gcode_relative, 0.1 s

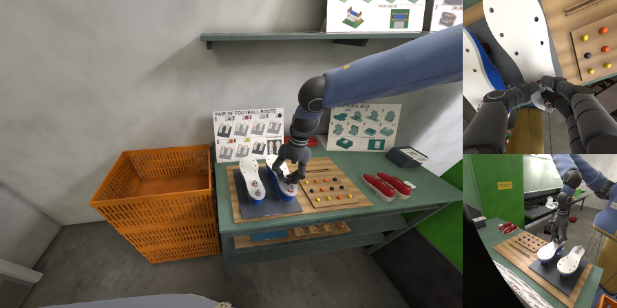R 629 -24 147, 0 0 -100, 8 -100 0, 4, tips 0 -15 177, 15 11 177, -15 13 178. Base. Camera 137 28 638, 72 29 -64, 37 -93 0

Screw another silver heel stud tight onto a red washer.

G91 G1 X0.4 Y-0.1 Z-0.4 A-0.2 B-0.1 C-10.5 S0.0
